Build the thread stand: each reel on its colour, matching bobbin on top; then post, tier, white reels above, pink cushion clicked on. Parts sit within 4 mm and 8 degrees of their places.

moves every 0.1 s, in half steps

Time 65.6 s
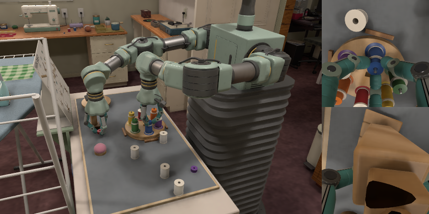C529 R441656478500600500599500514019t500484646i515508646m484509646e484585533 L493640473500600500458500409019t500517646i515492646m485492646e532570415

hold
R505486505 L502496501t500492497i493505497m509506496
R507472506 Lt500497499i498502499m503502499
R516454510 Lt500501500i501500500m499500500
R527446515 L502492501t500502500i501499500m498499500
R542442523500502500500 L502474501t500503500i502498500m497499500
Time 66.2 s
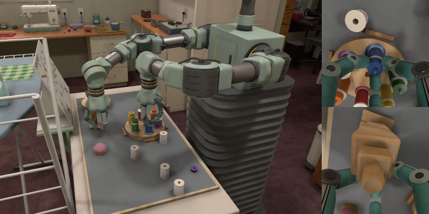C529 R443650479500600500599500514019t500484646i515508646m484509646e482580537 L493640473500600500458500409022t500519647i516491646m483490647e532570415

R554442531500504500500 L507452496t500504500i503498500m497498500
R565446535500506500500 L523442475500498500500t500509500i508495500m492495500
R570452539500506500500 L546448452500496500500t500508500
R575458538501506498500 L565476426500492500500t500506500i506496500
R577460538501506498500 L577504410500490500500
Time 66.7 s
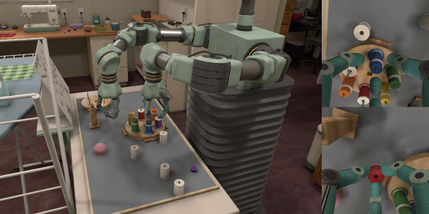C529 R455640486499600500599501510019t500484646i515508646m484509646e477571553 L499631466499600500460500408040t500528647i524486646m475486647e539564408

R577462538 L581528401501488498500
R575462538500504500500 L583538402501486498500
R574462540500504500500 L583540402501486498500
R574462540501506498500 L583540404498486499500
R574466542501506498500 L583540404498488499500
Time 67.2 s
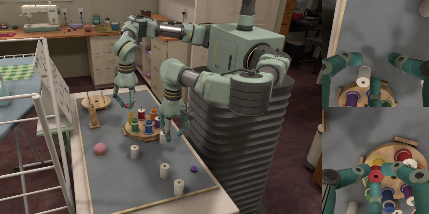C529 R469633493499600500600501507019t500484646i515508646m484509646e476566564 L514638447500600501468501405043t500529647i525485646m475485647e560570391

R572476539 L582542406498488499500
R562494533500504500500 L580542407500488500500
R549510527 L573542416500488500500
R530522518 L558540435
R516522510 L538536458
